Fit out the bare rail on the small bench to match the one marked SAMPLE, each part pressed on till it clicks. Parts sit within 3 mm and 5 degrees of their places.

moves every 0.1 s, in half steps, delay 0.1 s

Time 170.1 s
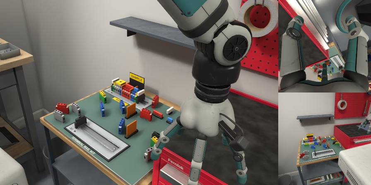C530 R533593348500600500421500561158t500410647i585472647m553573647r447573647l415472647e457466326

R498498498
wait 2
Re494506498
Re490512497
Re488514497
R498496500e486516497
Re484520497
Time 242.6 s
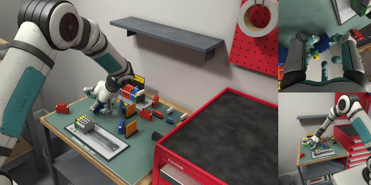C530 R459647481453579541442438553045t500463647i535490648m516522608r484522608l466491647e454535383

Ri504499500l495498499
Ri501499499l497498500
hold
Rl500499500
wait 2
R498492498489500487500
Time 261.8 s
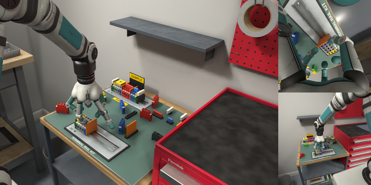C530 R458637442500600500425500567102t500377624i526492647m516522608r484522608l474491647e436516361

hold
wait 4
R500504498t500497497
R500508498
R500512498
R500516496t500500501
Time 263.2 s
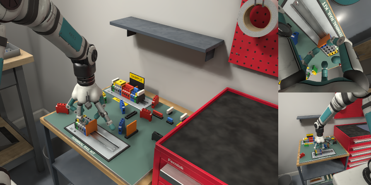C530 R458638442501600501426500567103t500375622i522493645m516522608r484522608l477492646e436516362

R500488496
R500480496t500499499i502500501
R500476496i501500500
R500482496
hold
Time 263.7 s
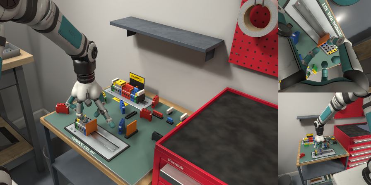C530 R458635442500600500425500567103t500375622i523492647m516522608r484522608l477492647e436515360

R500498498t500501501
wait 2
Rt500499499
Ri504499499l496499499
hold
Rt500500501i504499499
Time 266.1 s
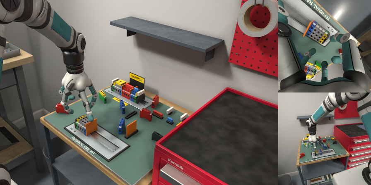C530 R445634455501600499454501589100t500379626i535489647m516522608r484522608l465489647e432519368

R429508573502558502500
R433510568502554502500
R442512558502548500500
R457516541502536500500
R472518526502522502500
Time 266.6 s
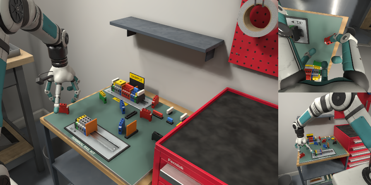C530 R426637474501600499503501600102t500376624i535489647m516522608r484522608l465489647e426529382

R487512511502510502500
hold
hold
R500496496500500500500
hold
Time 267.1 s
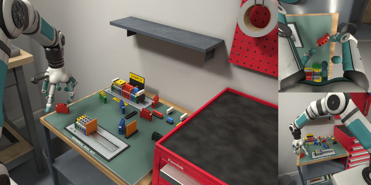C530 R422640477500600500513500599102t500376624i535489647m516522608r484522608l465489647e425532386

R500498498
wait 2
R502506498t500498498
R502516498
R502522498
R502520498
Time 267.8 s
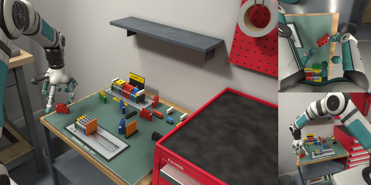C530 R423642478500600500513500599104t500374622i535489647m516522608r484522608l465489647e425533387

R500512498t500500501
hold
hold
Rt500501501
Ri496501501l504501501
Rt500500499
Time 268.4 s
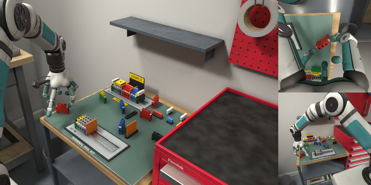C530 R423645478500600500513500599103t500375622i535489647m516522608r484522608l465489647e425534388

Rt500499499i496501501l504501501
Rt500498498i496501501l504502501
Rt500497497i495502500l505502500
Rt500500501i494502499l506502499
Ri494502499l507502499
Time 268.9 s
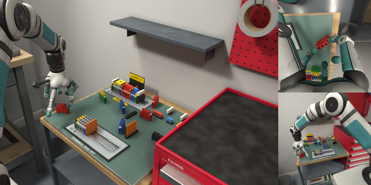C530 R423645478500600500513500599104t500374621i529490648m516522608r484522608l471491648e425534388

Ri494502499l506502499
Rt500501501i494502499l507502498
Rt500500501i493502498l508502497
Rt500499499i491502497l509502496
Rt500500499i490501496l509501496
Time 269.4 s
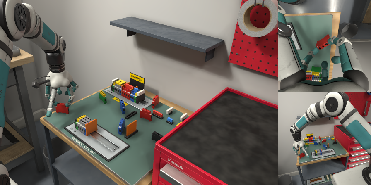C530 R423645478500600500513500599103t500376623i525493648m516522608r484522608l475493648e425534388

Rt500501501i490500496l510500496
R502494496t500499499i490499496l510499496
R509478489500494500500
R520458477500488500500
R539446457500474500500
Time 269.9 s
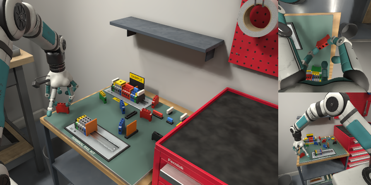C530 R423643477500600500512500599103t500375622i525492648m516522608r484522608l476492648e425533387

R558446438500460500500
R569448426500450500500
R573450423500448500500
R573452421500448500500
R573452421498448498500
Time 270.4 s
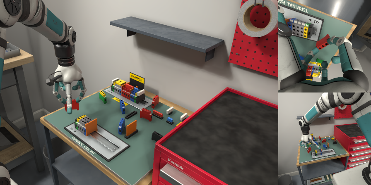C530 R441629460500600501471499596104t500374622i525492648m516522608r484522608l476492648e432518367

R573452421498448498500
R573458423498448500500
R567488430498450500500
R554524443500456498500
R528560468500474498500
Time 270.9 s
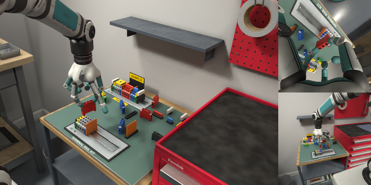C530 R458621442499600500434499575104t500374622i525492648m516522608r484522608l476492648e434512354

R505578492
R494574504
R494554504
R498526498500500500500
hold
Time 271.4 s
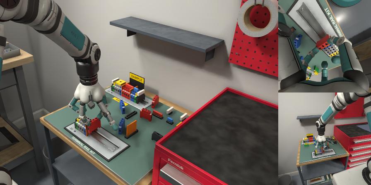C530 R461638439500600500426500567104t500374622i525492648m516522608r484522608l476492648e437515360

R500498498
hold
hold
hold
hold
R496504502502500502500
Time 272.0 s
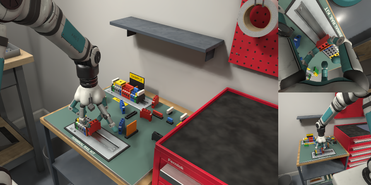C530 R460639439500600500426500567104t500374622i525492648m516522608r484522608l476492648e437516361

R494510506502500504500
R496512504502500504500
R498512500
R498514496
R500516496
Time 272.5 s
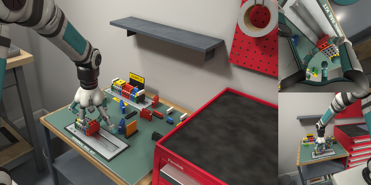C530 R459642441498600501426498567104t500374622i525491648m516522608r484522608l476491648e438517363

R500518498
R500522498
R500530498
R500532498
R500516498
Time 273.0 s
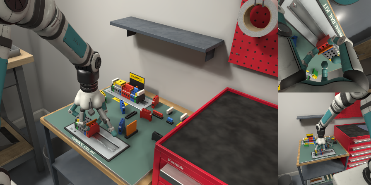C530 R459644441498600501426498567104t500374622i526492647m516522608r484522608l476492646e438517364

R500500496
R500490496l506500499
R500480496i494500498
R502472494
R507468492
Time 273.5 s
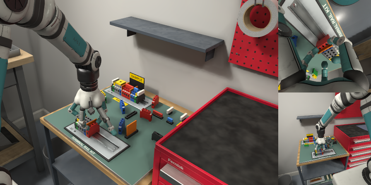C530 R459642440498600500426498567104t500374622i525491648m516522608r484522608l475491648e438517363

R504480494
hold
R500498498
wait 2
Ri505500500l495501500
hold
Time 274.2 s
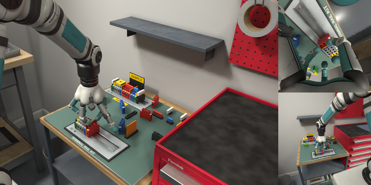C530 R460638440498600501426498567104t500374622i520492645m516522608r484522608l482492645e437515360

Ri505500500l496500500
Ri506499501l495499500
Ri506498501l495498500
Ri506498501l495498501
Ri506498501l494498501
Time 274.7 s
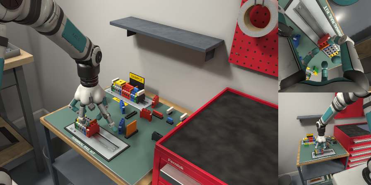C530 R460638440498600501426498567104t500374622i527491646m516522608r484522608l475492645e437515360

Ri506498501l494498501
Rl494498501
Rl495498501
Ri501500500
hold
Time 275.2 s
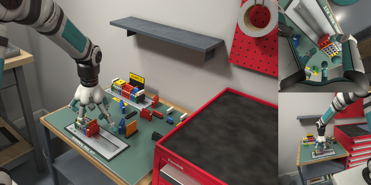C530 R460638440498600501426498567104t500374622i535489647m516522608r484522608l467489647e437515360

R502496498500502500500t500502502l499500500
R516488505500512500500
R533478516498524500500
R558480530498544500500
R577486541500562500500
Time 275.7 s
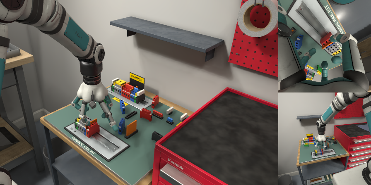C530 R465635443498600500435498576102t500376624i535489647m516522608r484522608l465489647e440517363

R591492546500570500500
R595492550498574498500
R595492550498574498500
R595492550500574498500
R595492548500574498500
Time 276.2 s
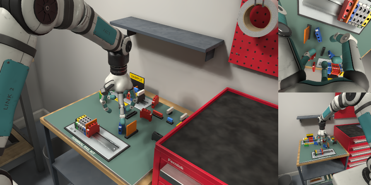C530 R489634456498600500495500600102t500377624i535489647m516522608r484522608l465489647e451528375

R593496548500574498500
R585506546500568498500
R572516539502556498500
R547528523502536498500
R523532510502518498500
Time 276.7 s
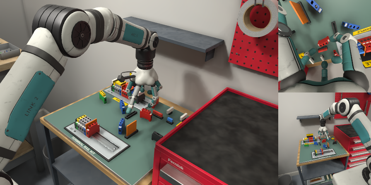C530 R509635468499600499549501587102t500377624i535489647m516522608r484522608l465489647e461541384

R508522503
R500506498500502498500
hold
hold
hold
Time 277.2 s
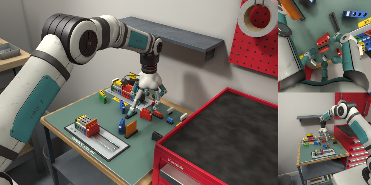C530 R512640470500600500557500582102t500377624i535489647m516522608r484522608l465489647e463545386

R500508498t500497497
R500518496
R500524496500502500500t500498498
R500520498t500501501
R500512498
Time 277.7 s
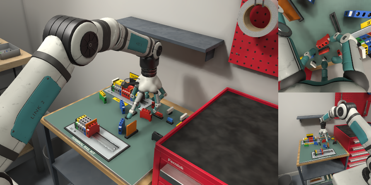C530 R512644470500600500557500582104t500374621i535489647m516522608r484522608l465489647e464546387

hold
Rt500499500
hold
Ri496501501l504501501
Rt500501500
Rt500500501i496501501l504501501
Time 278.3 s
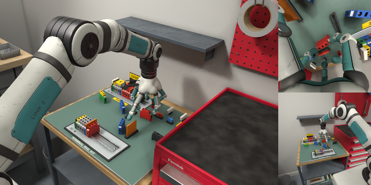C530 R512645470500600500557500582104t500374622i533489648m516522608r484522608l467489648e464546387

Rt500498498i496501500l504502500
Ri495502500l505502500
Rt500499500i495502500l506502499
Rt500501501i494502499l506502499
Ri494502499l506502499
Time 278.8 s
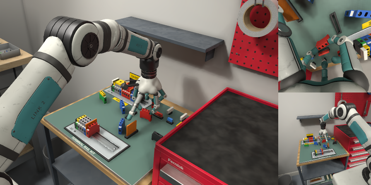C530 R512645470500600500557500582103t500375623i527491648m516522608r484522608l473492648e464546387

Rt500501501i493502498l506502499
Rt500503502i492502498l507501498
Rt500502502i491501497l508501497
Rt500497497i490500496l510500496
Rt500497497
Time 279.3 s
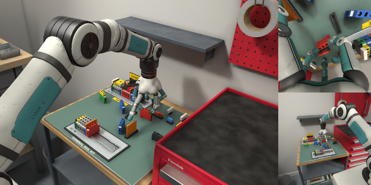C530 R512645470500600500557500582101t500378625i525493648m516522608r484522608l475493648e464546387

R500494496t500497497i490499496l510499496
R494474494502494500500
R485448487502486500500
R462426471500468500500
R441420458498450500500
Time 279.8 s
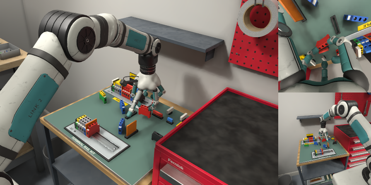C530 R509636467500600500547499588104t500374621i524492648m516522608r484522608l475491648e460539383

R422436445498434500500
R408460436500422502500
R401478429500416502500
R401488429498414502500
R401498429498414500500
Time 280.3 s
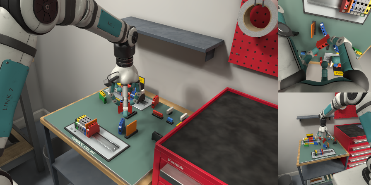C530 R487626452500600501486499599104t500374621i524491648m516522608r484522608l475491648e449523369

R402510431498416500500
R412530440498426502500
R427548455498440502500
R454554475500464502500
R475548490500484500500
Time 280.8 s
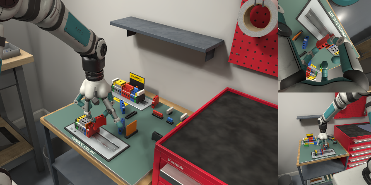C530 R465634437500600500428500570104t500374621i524491648m516522608r484522608l475491648e438514357

R490530497
hold
hold
hold
hold
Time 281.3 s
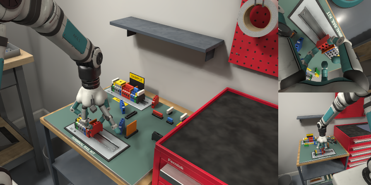C530 R463639437500600500426501567104t500374621i524491648m516522608r484522608l475491648e438515360

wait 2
R498504502504500502500
R494510506506500504500
R494512502
R498512498
R500514498
R500514498
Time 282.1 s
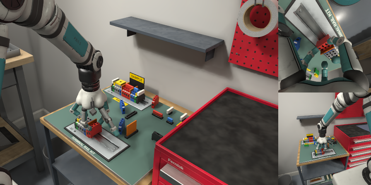C530 R462642438499600502426498567104t500374621i524491648m516522608r484522608l475491648e438516361

R500516498
R500522498i494500498
R500530498l506500498
R500532498
R500516496
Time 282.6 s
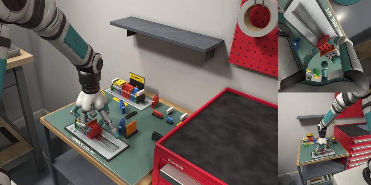C530 R462644438499600502426498567104t500374621i525492646m516522608r484522608l476492647e439517363

R500500496
R500490496
R502482496
R504474494
R505468492
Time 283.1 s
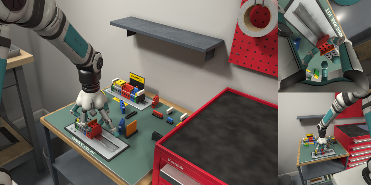C530 R462642438499600502426498567104t500374621i525492648m516522608r484522608l475491648e438516361

R504478494l503500499
R502492496
hold
hold
Rt500514513i505501500l495501500
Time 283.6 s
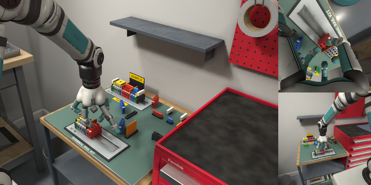C530 R462638438499600502426498567104t500374621i519492646m516522608r484522608l481491646e438515359

Rt500516514
Rt500515513
Rt500516510i504499500l495499500
Rt500516510i504499500l495498500
Rt500516509i505498500l495498500
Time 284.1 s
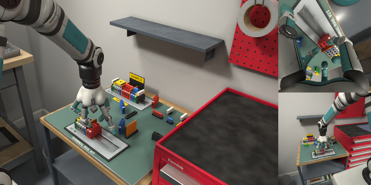C530 R462638438499600502426498567091t500393638i524492646m516522608r484522608l476492646e438515359

Rt500517507i505498500l494498501
Rt500518506i506498501l493498501
Rt500517505i506498501
Rt500515503i505498501
Rt500512502i503499500
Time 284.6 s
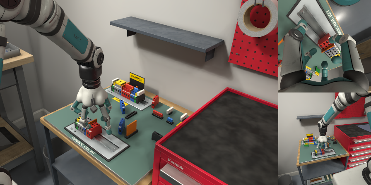C530 R462638438499600502426498567072t500421651i532490646m516522608r484522608l467489646e438515359

Rt500509500
Rt500507500
Rt500507499
Rt500507499
Rt500507499
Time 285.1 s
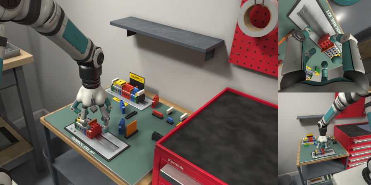C530 R462638438499600502426498567061t500439652i535489646m516522608r484522608l466489647e438515359

Rt500507498
Rt500507498
Rt500507498
Rt500507498
Rt500506498
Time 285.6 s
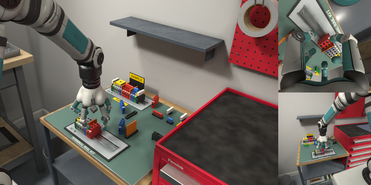C530 R462638438499600502426498567054t500449649i535489646m516522608r484522608l466489647e438515359

Rt500504498
hold
hold
R522488497498502498500
R548480497496504498500
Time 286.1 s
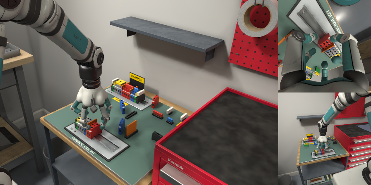C530 R463638438499600502426498567050t500455646i535489646m516522608r484522608l466489647e438515359

R582484499494506496500
R606494501492506493500
R620500500492506493500
R622502500492508493500
R622502498491508491500
